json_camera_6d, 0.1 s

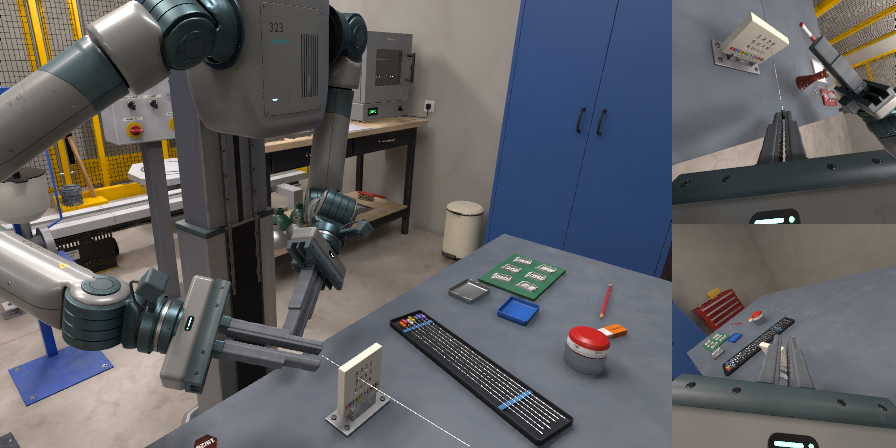R -32 165 557, 96 24 14, -11 80 -58, 10. L -69 172 703, -27 76 -59, -43 -64 -64, 5. Camera 490, 2 -93 -36
{"right": {"position": [-0.032, 0.165, 0.557], "rotation": [0.252, -0.545, -0.800, -0.113, 0.804, -0.583], "gripper": 0.010}, "left": {"position": [-0.069, 0.172, 0.703], "rotation": [0.864, -0.083, -0.497, -0.428, -0.641, -0.637], "gripper": 0.005}}

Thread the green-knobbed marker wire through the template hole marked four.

{"right": {"position": [-0.032, 0.165, 0.557], "rotation": [0.252, -0.544, -0.800, -0.113, 0.805, -0.583], "gripper": 0.010}, "left": {"position": [-0.037, 0.181, 0.673], "rotation": [0.860, -0.073, -0.506, -0.449, -0.582, -0.678], "gripper": 0.000}}
